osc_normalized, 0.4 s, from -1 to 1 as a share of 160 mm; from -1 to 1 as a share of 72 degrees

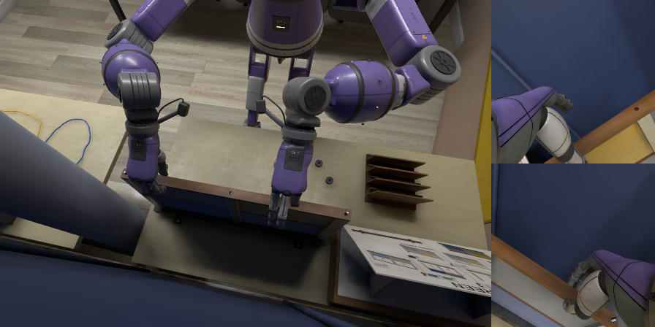R 608 -204 1051, 0 1 -100, 100 -1 0, 19, tips 15 31 124, 24 65 125, 6 65 125, -10 38 59. L 614 77 1084, 24 1 -97, -97 0 -24, 96, tips 15 12 123, 24 -105 124, 6 -106 126, -10 -40 66. Base. Camera 799 63 1657, -40 -12 -91, -20 98 -4

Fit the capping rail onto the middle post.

[0.000, -0.002, 0.012, 0.000, 0.000, 0.000, 0.58, -0.011, -0.131, 0.044, 0.008, 0.062, 0.017, 0.004, 0.068, 0.025, 0.000, 0.000, 0.000, -0.337, 0.193, -0.035, -0.002, 0.016, 0.011, -0.47, 0.001, -0.113, 0.005, -0.001, 0.105, 0.008, -0.001, 0.095, -0.004, 0.000, 0.000, 0.000, 0.000, 0.000, 0.000]
